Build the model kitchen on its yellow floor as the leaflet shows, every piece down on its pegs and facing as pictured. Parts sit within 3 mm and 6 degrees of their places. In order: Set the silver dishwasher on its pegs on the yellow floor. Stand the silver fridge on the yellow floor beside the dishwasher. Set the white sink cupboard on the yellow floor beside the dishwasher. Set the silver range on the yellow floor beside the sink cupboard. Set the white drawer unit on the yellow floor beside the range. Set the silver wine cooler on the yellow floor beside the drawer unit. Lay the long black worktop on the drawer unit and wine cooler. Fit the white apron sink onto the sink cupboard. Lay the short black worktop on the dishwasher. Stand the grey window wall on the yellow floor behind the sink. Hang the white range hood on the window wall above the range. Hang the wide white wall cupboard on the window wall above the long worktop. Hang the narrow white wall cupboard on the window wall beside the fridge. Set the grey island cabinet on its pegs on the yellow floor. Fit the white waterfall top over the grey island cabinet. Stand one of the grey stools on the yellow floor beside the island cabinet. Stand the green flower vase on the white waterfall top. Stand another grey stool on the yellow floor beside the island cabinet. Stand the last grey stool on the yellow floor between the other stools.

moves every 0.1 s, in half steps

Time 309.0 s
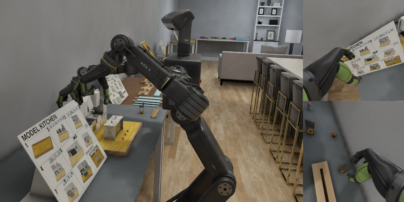C516 R384630658500600500418500443043t515518624i524575626m506576625r490540566l478539559e474574697 L452570498500600500600500501071t515497625i524410625m506410626r490460566l478461560e536564478

hold
R503504500
R501510498
R501520496
R499528494499502502500
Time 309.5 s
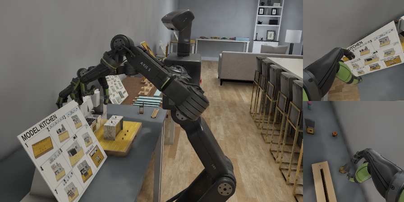C516 R384632657500600500418500443043t515518624i524575626m506576625r490540566l478539559e474575696 L452570497500600500600500501071t515497625i524410625m506410626r490460566l478461560e536564478

R500532497
R503532500
R502522501500500500500
R502514501
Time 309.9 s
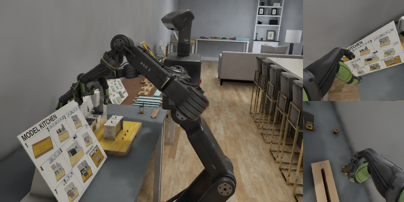C516 R383639657500600500417500444043t515518624i524575626m506576625r490540566l478539559e474579693 L452570498500600500600500501071t515497625i524410625m506410626r490460566l478461560e536564478

R502504501
R503500502
hold
hold
Rt500505500i500494500m500495500
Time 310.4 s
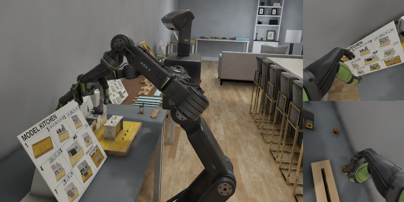C516 R383640656500600500417500444042t515518624i524575626m506576625r490540566l478539559e474580693 L452570498500600500600500501071t515497625i524410625m506410626r490460566l478461560e536564478

hold
Ri500494500m500495500
Rt500504500i500494500m500495500
Ri500494500m500495500
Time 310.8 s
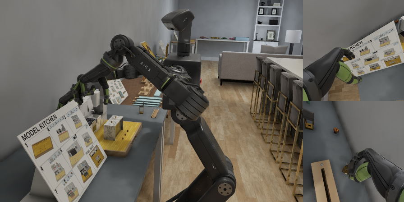C516 R383640656500600500417500444031t515523624i524568626m506570625r490540566l478539559e474580693 L452570497500600500600500501071t515497625i524410625m506410626r490460566l478461560e536564478

Rt500503500i500494500m500495500
Rt500504500i500493500m500495500
Rt500499500i500499499m500495500
Rt500501500i499497499m500499500
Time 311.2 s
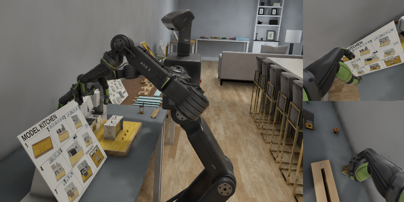C516 R383640656500600500417500444026t515523625i524563626m506564626r490540566l478539559e474580693 L452570497500600500600500501071t515497625i524410625m506410626r490460566l478461560e536564478

Rt501507499i499495499m500498499
Rt501514497i499493498m500497498r500500497l500500498
Rt502517496i499492498m500494497l501500497
Ri499492497r500500497
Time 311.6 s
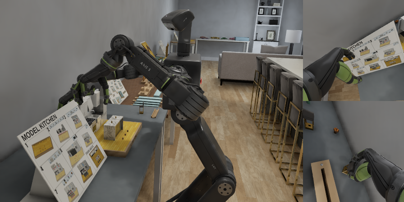C516 R383640656500600500417500444023t515525624i524562626m506564625r490540563l479539557e474580693 L452570497500600500600500501071t515497625i524410625m506410626r490460566l478461560e536564478

Ri498491497m500493497r500500497l501501498
Rr500500497l501500498
Rl500500498
Rm499494498r500500497l500500498
hold
Rr500501497l500501498
hold
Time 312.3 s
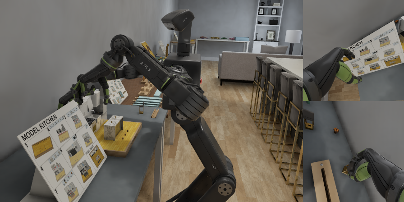C516 R383640656500600500417500444023t515525624i524562626m506564625r490540558l479541553e474580693 L452570497500600500600500501071t515497625i524410625m506410626r490460566l478461560e536564478

R503498500
Rr499501499l500501498
hold
hold
R502492501i499491498r500502499
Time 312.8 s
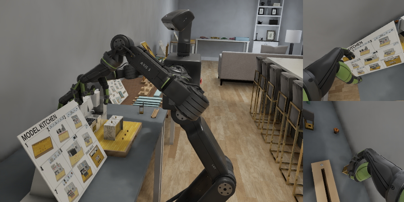C516 R383640656500600500417500444023t515525624i524562626m506564625r490541557l478542551e474580693 L452570497500600500600500501071t515497625i524410625m506410626r490460566l478461560e536564478

R502482501
R503460502e500476510
R503440502e498462513
R503422502
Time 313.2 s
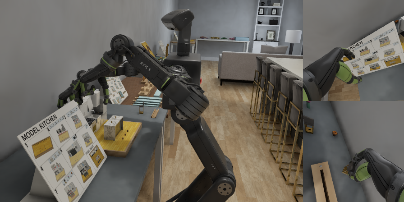C516 R383633656500600500417500444023t515525624i524562626m506564625r490543556l478542551e474575695 L452570498500600500600500501071t515497625i524410625m506410626r490460566l478461560e536564478

R504408501
R503398502
R503398500
R502398501
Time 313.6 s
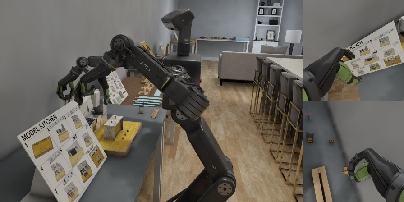C516 R383612656500600500417500444023t515525624i524562626m506564625r490543556l478542551e473565697 L452570497500600500600500501071t515497625i524410625m506410626r490460566l478461560e536564478

R502398501e495444489
R503398502
R504398501
R507404500
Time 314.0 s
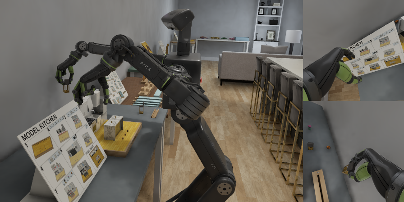C516 R383593656500600500417500444023t515525624i524562626m506564625r490543556l478542551e473553695 L452570498500600500600500501071t515497625i524410625m506410626r490460566l478461560e536563478

R512408496500498500500
R532426488500492500500
R554446479500486500500e521474529
R579474470500480500500e529488552
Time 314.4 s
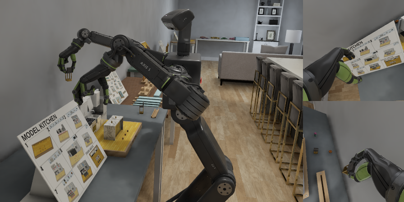C516 R389574653500600500421500439023t515525624i524562626m506564625r490543556l478542551e475546697 L452571497500600500600500501071t515497625i524410625m506410626r490460566l478461560e536564478

R601494460500476500500e534502563
R615504454498472499500e532506559
R618510450498470499500
R619512449498470499500
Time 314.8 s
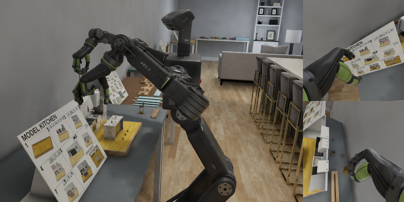C516 R409574645500600500432500426023t515525624i524562626m506564625r490543556l478542551e483546711 L452570498500600500600500501071t515497625i524410625m506410626r490460566l478461560e536564478

R619512449498470499500
R619512449500470497500e521504526
R618514450500470497500
R620512450500470500500
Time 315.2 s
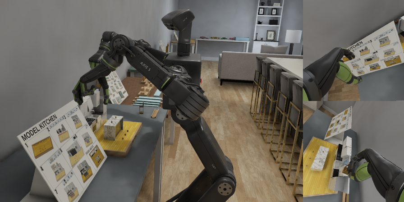C516 R438577632500600500453500412023t515525624i524562626m506564625r490543556l478542551e487548717 L452570497500600500600500501071t515497625i524410625m506410626r490460566l478461560e536564478

R619512449500470500500
R616512449498470499500e498498496
R612516451500472497500e495496494
R599526459500476497500e491502492
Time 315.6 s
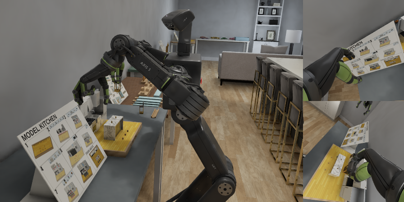C516 R463580621499600501473500404023t515525624i524562626m506564625r490543556l478542551e488548717 L452570497500600500600500501071t515497625i524410625m506410626r490460566l478461560e536564478

R579538467498480499500
R551556479498488499500
R528572491498492499500
R511580498
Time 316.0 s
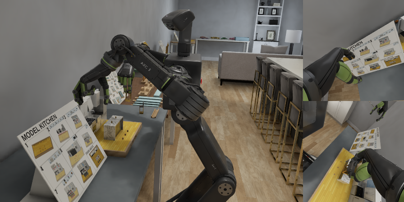C516 R475592616500600500484500401023t515525624i524562626m506564625r490543556l478542551e486553716 L452570497500600500600500501071t515497625i524410625m506410626r490460566l478461560e536564478

R504586501
R502586501
R502586501t501516496e500544500
R502584501
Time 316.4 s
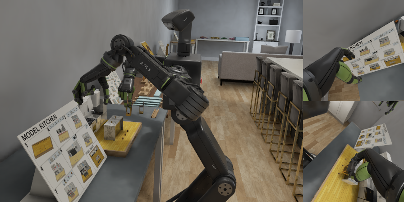C516 R476612616500600500484500401023t515525624i524562626m506564625r490543556l478542551e485564716 L452570498500600500600500501071t515497625i524410625m506410626r490460566l478461560e536564478

R500578503
R500562503
R502546501
R503526502
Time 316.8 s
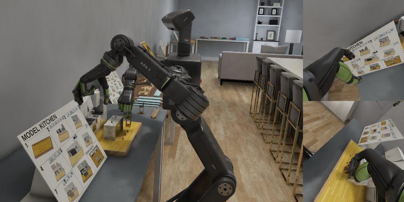C516 R475627616500600500484500401023t514525624i524562626m506564625r490543556l478542551e486573716 L452570498500600500600500501071t515497625i524410625m506410626r490460566l478461560e536564478

R503512502
hold
hold
hold
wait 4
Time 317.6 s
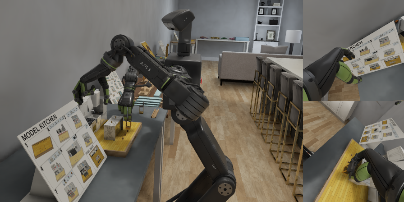C516 R476629616500600500484500401023t514525624i524562626m506564625r490543556l478542551e486574716 L452570497500600500600500501071t515497625i524410625m506410626r490460566l478461560e536564478

R499500502501502498500
R499500502501504498500
R496500502500506497500
R496502502499508494500
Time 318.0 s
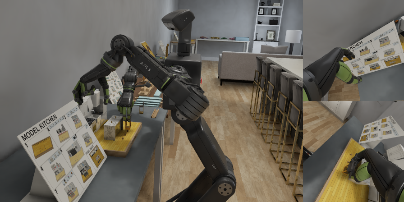C516 R475629616502600500480500402023t514525624i524562626m506564625r490543556l478542551e486574716 L452570497500600500600500501071t515497625i524410625m506410626r490460566l478461560e536564478

R496504502501508496500
R499506502500506497500
R502508501
R503508502
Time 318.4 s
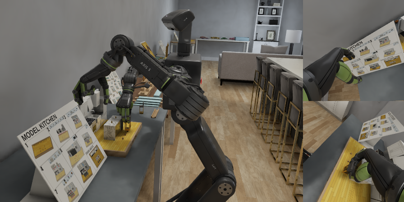C516 R474631616504600500477501403023t514525624i524562626m506564625r490543556l478542551e486576716 L452570497500600500600500501071t515497625i524410625m506410626r490460566l478461560e536564478

R502510501
R502510501
R502508501
R502506501
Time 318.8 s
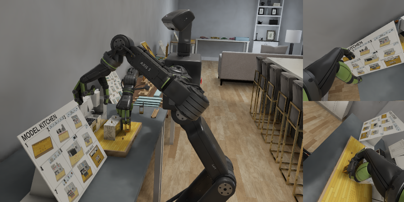C516 R474633616504600500477501403023t514525624i524562626m506564625r490543556l478542551e487577716 L452570497500600500600500501071t515497625i524410625m506410626r490460566l478461560e536564478

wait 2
Rt502512498i499493498m500496499
Rt501504499i500498499m500499499
Rt500499500i500501500m500501500
Rt500497500i500503500m500503500
Rt500495500i500505500m500505500
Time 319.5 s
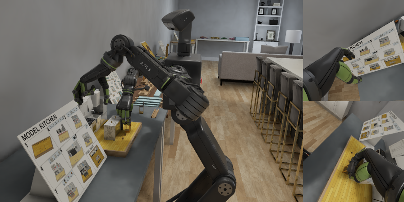C516 R474633616504600500477501403027t514523624i524564626m506565625r490543556l478542551e487578715 L452570497500600500600500501071t515497625i524410625m506410626r490460566l478461560e536564478

Rt501491500i499514499m500510500r500498504l500499504
Rt501495500i500511499m500508500r500499504l500499503
Rt501500500i500506499r500498507l501498506
Rl500500503
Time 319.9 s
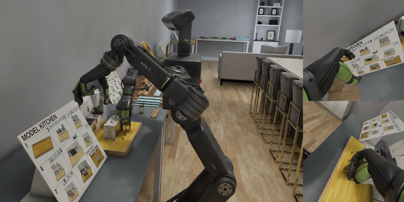C516 R474633616504600500477501403043t515517624i524575625m506574625r490541560l478540554e487578715 L452570497500600500600500501071t515497625i524410625m506410626r490460566l478461560e536564478

Ri500499500r500500503l500500503
Rr500500502l500500502
Rr500500502
hold
Rr500500502l500500501
R500494503
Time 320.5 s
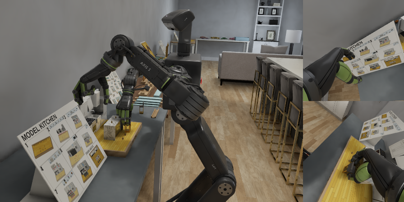C516 R474633616504600500477501403041t515519624i524575625m506575625r490541565l478540558e487578715 L452570497500600500600500501071t515497625i524410625m506410626r490460566l478461560e536564478

R500488503
R503480502
R503472502l501499501
R502470501
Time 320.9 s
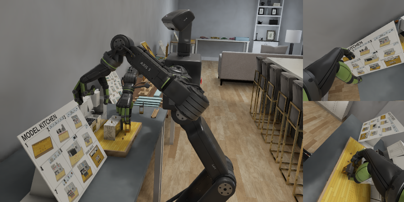C516 R474630616504600500477501403041t515519624i524575625m506575625r490541566l478540559e486575716 L452570497500600500600500501071t515497625i524410625m506410626r490460566l478461560e536564478

R502470501
R503476502
R502484501e495482497
Re495486497
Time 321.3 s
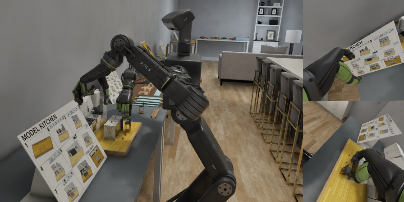C516 R474625616504600500477501403041t515519624i524575625m506575625r490541566l479539560e486572716 L452570497500600500600500501071t515497625i524410625m506410626r490460566l478461560e536564478

hold
hold
hold
R503494502t500502500m500499500
R503488502t500507499i499497500m500497499r500500498l500500499
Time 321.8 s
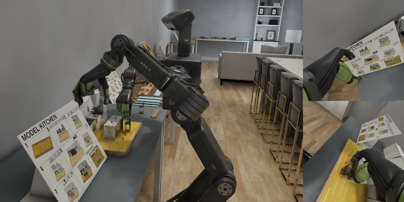C516 R474625616504600500477501403041t515519624i524575625m506575625r490541566l479539560e486571716 L452570497500600500600500501071t515497625i524410625m506410626r490460566l478461560e536564478

R502482501t500502500i500499500m500499500r500499500l500501500
R502478501t500506499i500497500m500497499r500500499l500500499
R502480501t500501500i500499500m500500501r500500501l500500501
R502486504t500506499i500497500m500497500r500500499l500500499
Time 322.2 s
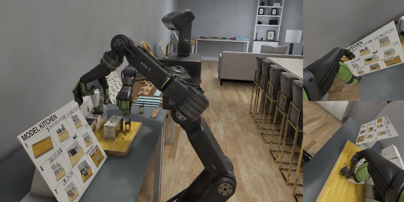C516 R474620616504600500477501403032t515525624i524572625m506572625r490540566l479539559e485569716 L452570497500600500600500501071t515497625i524410625m506410626r490460566l478461560e536564478

R502492504t500500501i500499500m500500501r500500501l500500501
Rt500505499i500497499m500497499r500500499l500500499
Rt500496501i500500501m501500500r500500501l500500501
Ri500501500m501500500
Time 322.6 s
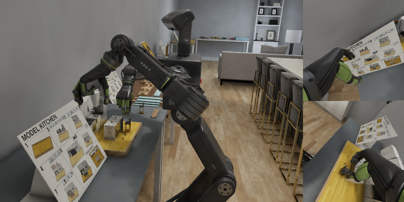C516 R474620616504600500477501403027t515527624i524570625m506570625r490540566l478539559e486568716 L452570498500600500600500501071t515497625i524410625m506410626r490460566l478461560e536564478

Rm500501501
hold
B501501503
B503504512
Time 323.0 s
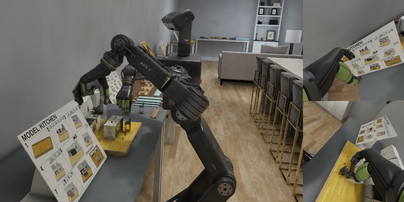C516 R474620616504600500477501403033t515523625i524571625m506571626r490540566l478539560e485568716 L452570497500600500600500502071t515497625i524410625m506410626r490460566l478461560e536564477

B507508526
B511513539
B514517550
R498500496 B516520559
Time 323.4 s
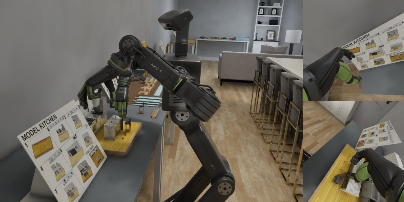C516 R469620604504600500488500401033t515523625i524571625m506571626r490540566l478539560e469568704 L460570483500600500599500513071t515497625i524410625m506410626r490460566l478461560e546564473

B518522568
B520524572
B520524574
B519524573
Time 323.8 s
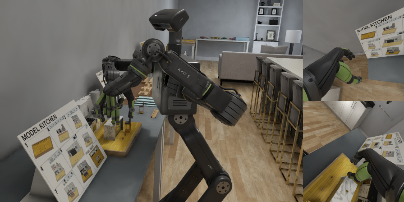C516 R462620577504600501509501400033t515523625i524571625m506571626r490540566l478539560e441568676 L479570458500600500594500534071t515497625i524410625m506410626r490460566l478461560e565564466

B519524572
B518522566
B515519558
B513516548
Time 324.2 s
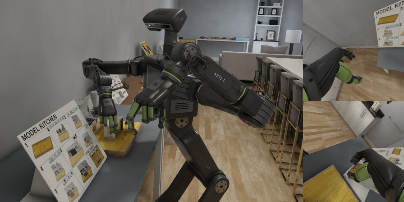C516 R462620552504600502530501404033t515523625i524571625m506571626r490540566l478539560e421568644 L503571438500600501585500552071t515497625i524410625m506410626r490460566l478461560e585564464

B510512537
B507508524
B503503511
hold
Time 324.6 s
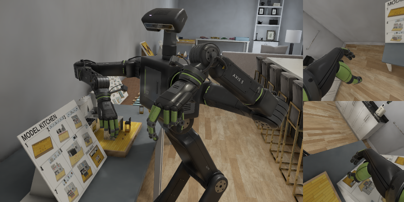C516 R463620542504600502537501407033t515523625i524571625m506571626r490540566l478539560e414568631 L513570432500600500581500559071t515497625i524410625m506410626r490460566l478461560e593564465

hold
hold
hold
hold
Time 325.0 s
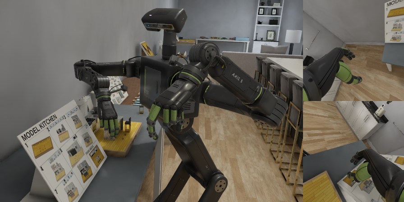C516 R463620543504600502537500407033t515523625i524571625m506571626r490540566l478539560e414568631 L513570433500600500581500559071t515497625i524410625m506410626r490460566l478461560e593564465

hold
hold
hold
hold
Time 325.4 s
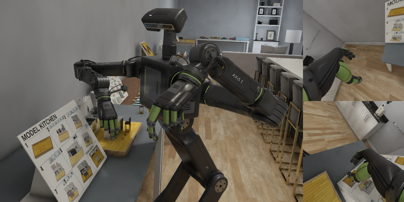C516 R463620542504600502537501407033t515523625i524571625m506571626r490540566l478539560e414568631 L513570433500600500581500559071t515497625i524410625m506410626r490460566l478461560e593564465

hold
hold
hold
hold
R489488505500498500500
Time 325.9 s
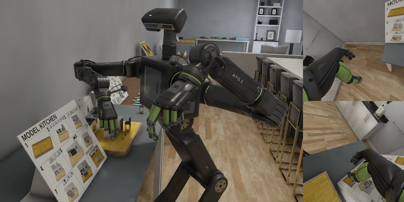C516 R463620543504600502537501407033t515523625i524571625m506571626r490540566l478539560e414568631 L513570433500600500581500559071t515497625i524410625m506410626r490460566l478461560e593564465

R477476508500496500500
R458456512499492502500
R440440517499488502500
R423426520499486502500
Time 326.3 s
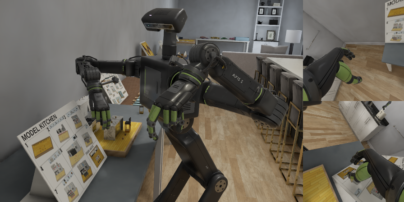C516 R454611544503600502543501410033t515523625i524571625m506571626r490540566l478539560e415564636 L513570433500600500581500559071t515497625i524410625m506410626r490460566l478461560e593564465

R412414522499484502500
R409410522499482502500
R409410522500482503500
R411410523500482503500
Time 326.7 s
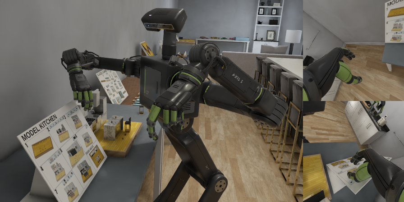C516 R434592549502600501554500416033t515523625i524571625m506571626r490540566l478539560e416558641 L513570433500600500581500559071t515497625i524410625m506410626r490460566l478461560e593564465

R411410523499482502500
R409410522499482502500e498462472
R409412522500482503500e500456466
R411412523500484503500
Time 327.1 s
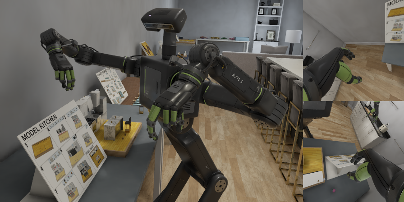C516 R411570554501600500566499425033t515523625i524571625m506571626r490540566l478539560e416551636 L513570433500600500581500559071t515497625i524410625m506410626r490460566l478461560e593564465

R411414523500484503500
R420424520500484503500
R427434517500486503500
R438458515500488503500
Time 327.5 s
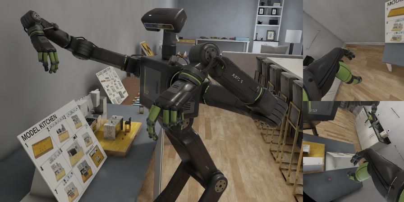C516 R394554557501600499575499433033t515523625i524571625m506571626r490540566l478539560e417541622 L513570433500600500581500559071t515497625i524410625m506410626r490460566l478461560e593564465

R451488515502492501500
R466526510503496502500e504494476
R483558507e492520511
R494578505500498503500e485544531
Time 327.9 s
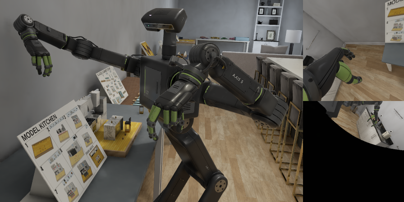C516 R388562559500600500577500436033t515523625i524571625m506571626r490540566l478539560e417540617 L513570433500600500581500559071t515497625i524410625m506410626r490460566l478461560e593564465

R499590504e486552537
R500590503
R500590503
R502588501 L502498501
